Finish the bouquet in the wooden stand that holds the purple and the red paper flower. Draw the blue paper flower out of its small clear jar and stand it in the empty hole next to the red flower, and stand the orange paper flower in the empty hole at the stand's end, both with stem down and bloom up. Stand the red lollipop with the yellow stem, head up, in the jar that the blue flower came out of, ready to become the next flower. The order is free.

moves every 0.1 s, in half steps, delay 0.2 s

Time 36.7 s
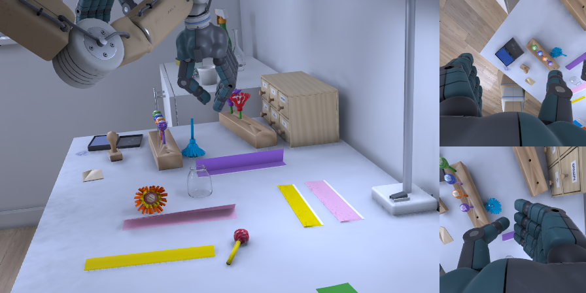C516 R491561582510595531599494486009t500479678i543514683m514514683r486514683l457514683e438521498 L427523637500600500580500440156t500597680i543407683m514407683r486407683l457407683e355472596

R496498496501500499500t500504501i500495500m500495500r500495500l500495500 L490496490
R496498499t500505500
Rt500505500 L489498497
Rt500506500
Rt500505500
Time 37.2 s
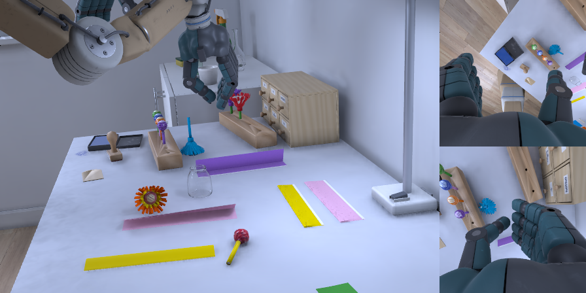C516 R493561587515594532599488489001t500481681i543508684m514508684r486508684l457508684e437521500 L427523637500600500580500440156t500597680i543407683m514407683r486407683l457407683e355472596

Rt500505500
R496494499501498501500t500501500
R494488503506492500500t500496500i500506500m500506500r500506500l500506500
R491482508511484503500t500489500i500513500m500513500r500513500l500513500
R487474513518476505500t500486500i500513500m500513500r500513500l500513500
